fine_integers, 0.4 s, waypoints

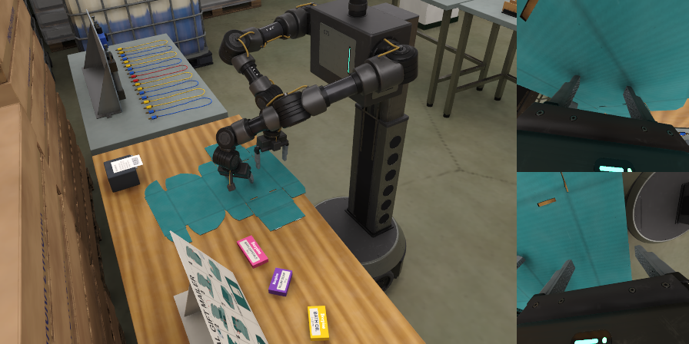R 411 -22 34, 8 0 -100, -100 0 -8, 110. L 556 -10 18, -36 -36 -86, 71 -71 0, 80. Base. Camera 1062 1253 1117, -33 -71 -62, -88 47 -7
41094,-2224,3360,-21828,21779,-785,11000,55608,-1012,1796,26358,10931,-7121,7981,0,0,0

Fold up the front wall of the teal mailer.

42243,-2208,1343,-21861,21785,-745,11000,55497,-981,490,26424,10971,-7075,8000,0,0,5
